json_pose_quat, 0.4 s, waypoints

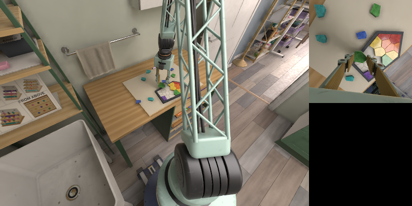R 626 -356 84, 1 1 -100, -86 -51 -1, 53. Base. Camera 41 164 784, 50 -38 -77, -60 -80 0
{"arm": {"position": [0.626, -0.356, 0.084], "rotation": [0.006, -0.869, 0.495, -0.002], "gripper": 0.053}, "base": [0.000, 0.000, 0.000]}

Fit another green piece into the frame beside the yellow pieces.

{"arm": {"position": [0.597, -0.390, 0.077], "rotation": [0.002, -0.719, 0.695, 0.000], "gripper": 0.039}}
